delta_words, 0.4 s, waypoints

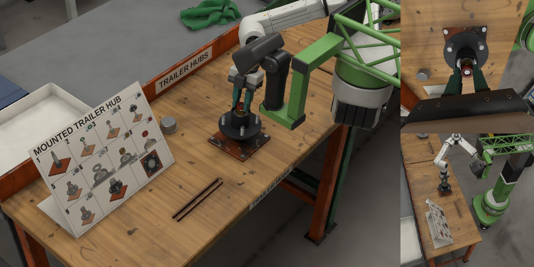R 132 1128 1364, -10 98 -14, 83 0 -55, 28. Base. Camera 1280, 0 68 74, 100 0 0

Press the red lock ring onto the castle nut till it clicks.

R right 0 open 15
